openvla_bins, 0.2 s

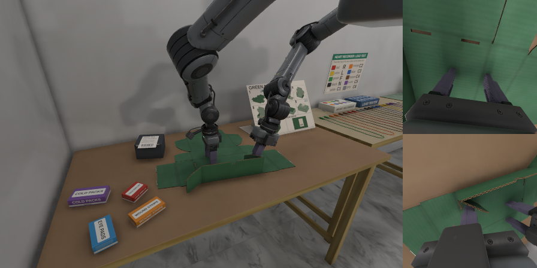R 214 95 780, -32 90 31, -93 -23 -29, 0. L 41 106 846, 5 91 42, -23 -40 89, 65. Base. Camera 461, -1 -91 -41

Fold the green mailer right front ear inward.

119 132 119 131 121 124 0 128 128 128 128 128 128 179 128 128 128
